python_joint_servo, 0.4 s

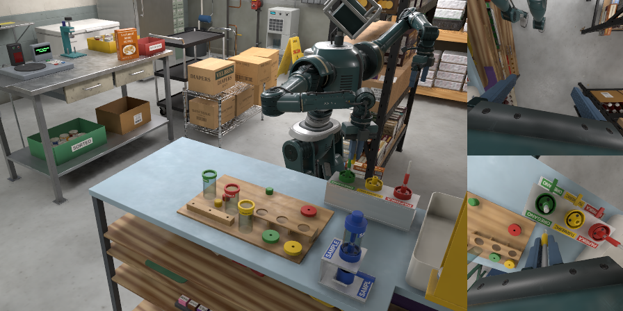R joints 80 78 -71 113 91 -99 71, 387 -381 232, 0 -1 -100, 60 80 0, 13. L joints -15 124 40 129 -51 84 -126, 304 246 351, 0 0 -100, -1 100 0, 110. Torso joints 485. Base. Camera 963 -1516 861, -64 61 -47, 69 73 1
right.servo_j([1.390, 1.369, -1.237, 1.968, 1.591, -1.732, 1.235])
right.gripper.move(0.013)
left.servo_j([-0.254, 2.170, 0.692, 2.250, -0.897, 1.471, -2.199])
left.gripper.move(0.110)
torso.move(0.485)
base.move(0.000, 0.000, 0.000)

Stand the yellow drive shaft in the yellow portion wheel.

right.servo_j([1.451, 1.111, -1.317, 1.835, 1.549, -1.725, 1.354])
right.gripper.move(0.010)
left.servo_j([-0.251, 2.172, 0.695, 2.247, -0.891, 1.475, -2.200])
torso.move(0.483)
